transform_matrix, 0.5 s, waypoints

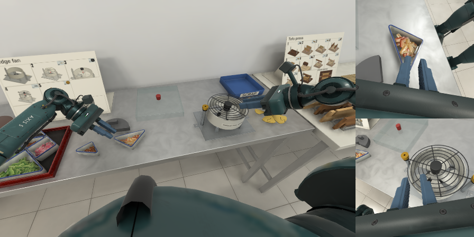R 424 -333 195, 64 46 -61, 58 -81 -1, 21. L 494 169 75, -29 -65 -70, -91 42 -1, 16. Base. Camera 108 -17 510, 68 -15 -72, -22 -98 0
right matrix: 0.500 0.580 0.643 0.424 0.350 -0.814 0.463 -0.333 0.792 -0.006 -0.610 0.195; gripper: 0.021
left matrix: -0.293 -0.909 -0.295 0.494 -0.633 0.416 -0.653 0.169 0.716 -0.005 -0.698 0.075; gripper: 0.016
base: 0.000 0.000 0.000

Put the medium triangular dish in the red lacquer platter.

right matrix: 0.495 0.590 0.638 0.424 0.358 -0.807 0.469 -0.333 0.792 -0.004 -0.611 0.195
left matrix: -0.427 -0.786 -0.447 0.483 -0.543 0.618 -0.568 0.144 0.723 0.000 -0.691 0.074
